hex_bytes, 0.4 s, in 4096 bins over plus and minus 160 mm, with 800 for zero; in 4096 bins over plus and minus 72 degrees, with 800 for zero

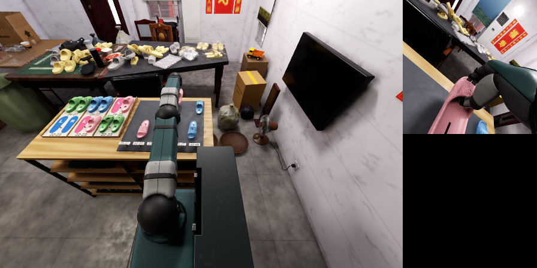R -176 622 935, -2 98 18, -3 -18 98, 39, tips 16 19 123, 21 72 126, 4 73 125. Base. Head -90 50. Camera 746, 0 77 64, 100 0 0

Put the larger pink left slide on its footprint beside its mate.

800800800800800800C0D800800800800800800800800800C117FF7FC800800
